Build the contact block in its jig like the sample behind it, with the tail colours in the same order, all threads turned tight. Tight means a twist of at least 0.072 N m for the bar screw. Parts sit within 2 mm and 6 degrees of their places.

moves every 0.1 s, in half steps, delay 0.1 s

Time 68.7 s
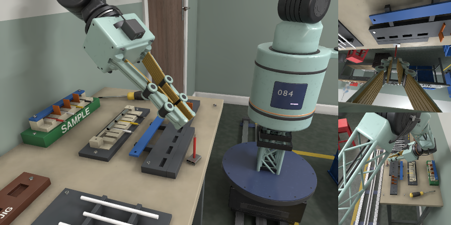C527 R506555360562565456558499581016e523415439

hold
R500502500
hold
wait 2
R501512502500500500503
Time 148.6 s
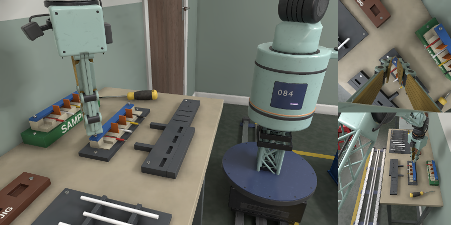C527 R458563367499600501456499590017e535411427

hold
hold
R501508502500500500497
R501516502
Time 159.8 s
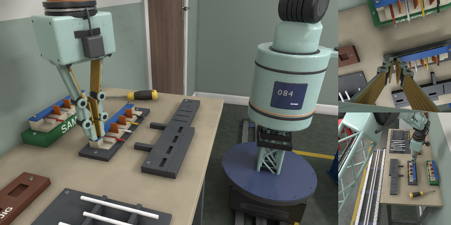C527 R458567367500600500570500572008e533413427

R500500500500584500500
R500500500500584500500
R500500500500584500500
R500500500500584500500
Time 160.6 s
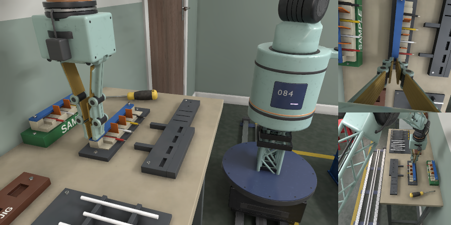C527 R458567367500600500591500458008e533413427

R502500499500584500500
R500500500500582500500
R500500500500582500500
R500500500499584498500
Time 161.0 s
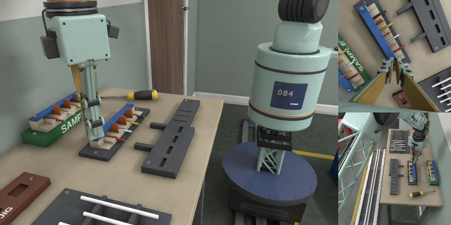C527 R458567367500600500550500413008e533413427

R500500500499584498500
R500500500500584500500
R502500499500582500500
R502500499500582500500
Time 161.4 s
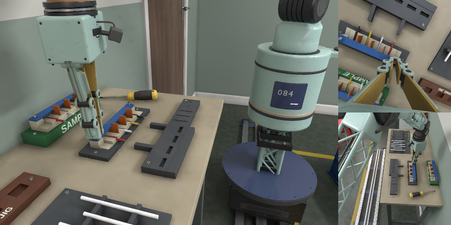C527 R458567367500600500491500400008e533413427

R500500500500584500500
R500500500500584500500
R500500500500584500500
R502500499500582500500
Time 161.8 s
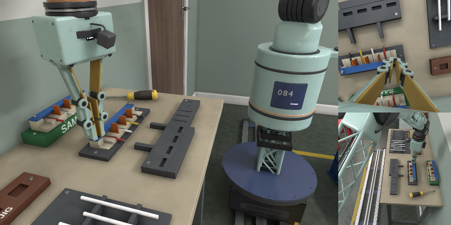C527 R458567367500600500435500424008e533413427

R502500499500582500500
R500500500500584500500
R500500500498584501500
R500500500498584501500
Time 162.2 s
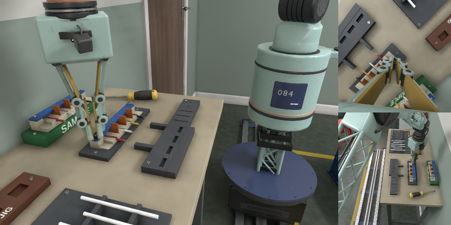C527 R458567367500600501403500476008e533413427

R500500500499582498500
R500500500499582498500
R500500500500584500500
R502500499500566500500
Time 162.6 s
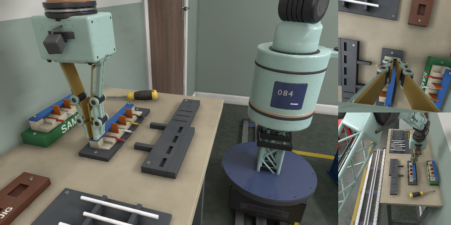C527 R458567367500600500407500536008e533413427

R499500498500532500500
hold
R500500500
hold
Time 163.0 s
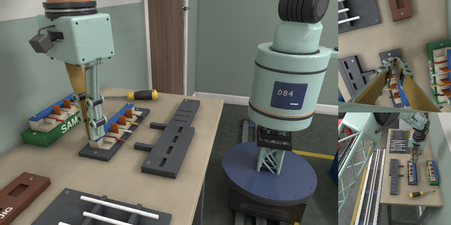C527 R458567367500600500422500562008e533414427

hold
hold
hold
R501500502
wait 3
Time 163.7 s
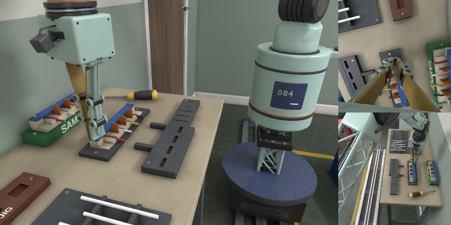C527 R458567367500600500421500562008e533413427

R500500500500494500506
R500500500500484500500
R500500500500458500500
R500500500500432500500
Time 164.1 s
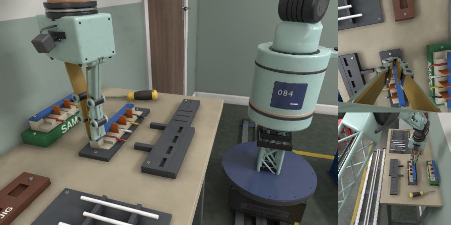C527 R458567367500600500416500555014e533413427

R500500500500418500500
R500500500500416500500
R500500500500416500500
R500500500500416500500
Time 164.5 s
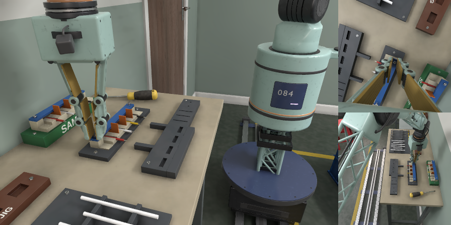C527 R458567367500600500400500499014e533413427

R500500500500416500500
R500500500500418500500
R500500500500418500500
R500500500500418500500
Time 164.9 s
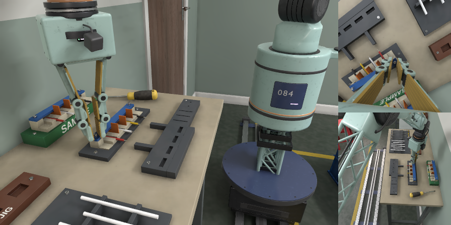C527 R458567367500600500419500441014e533413427

R500500500500416500500
R500500500500416500500
R500500500500418500500
R500500500500418500500
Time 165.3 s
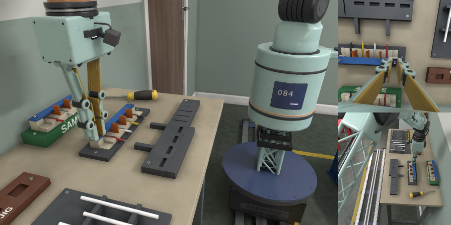C527 R458567367500600500468500405014e533413427

R500500500500416500500
R500500500500416500500
R500500500500416500500
R500500500500418500500
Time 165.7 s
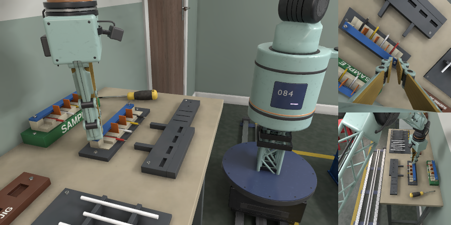C527 R458567367500600500529500404014e533413427

R500500500500418500500
R500500500500416500500
R500500500500416500500
R500500500500418500500
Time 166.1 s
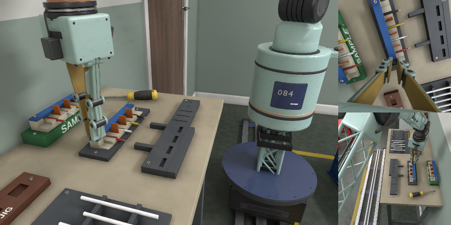C527 R458567367500600500579500438014e533413427

R500500500500418500500
R500500500500416500500
R500498500500416500500
R500498500500416500500
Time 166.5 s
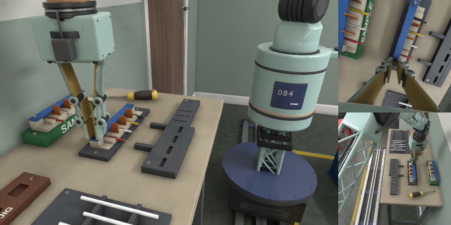C527 R458567367501600500600499495014e533413427

R500500500500418500500
R500502500500418500500
R500500500498416501500
R500498500498416501500
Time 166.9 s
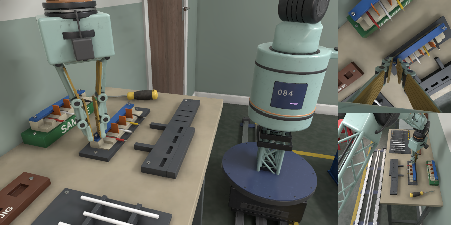C527 R458567367501600500584499554014e533414427

R500498500500416500500
R500502500500418500500
R500502500500418500500
R500500500500416500500
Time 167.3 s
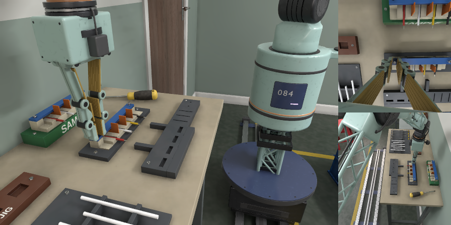C527 R458567367500600500538500593014e533413427

R500500500500416500500
R500500500500418500500
R500498500500418500500
R500500500500436500500
